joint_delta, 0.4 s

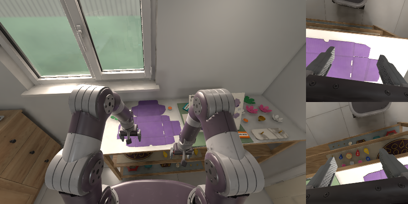R joints -6 20 32 125 0 3 6, 310 -162 96, 0 0 -100, 0 100 0, 94. L joints -9 20 23 112 0 25 9, 390 137 154, 0 0 -100, 0 100 0, 94. Torso joints 745. Base. Camera 25 0 825, 72 0 -69, 1 -100 0

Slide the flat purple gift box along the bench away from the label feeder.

R514587484377481467500449 L538589510401492400483449 B500500500
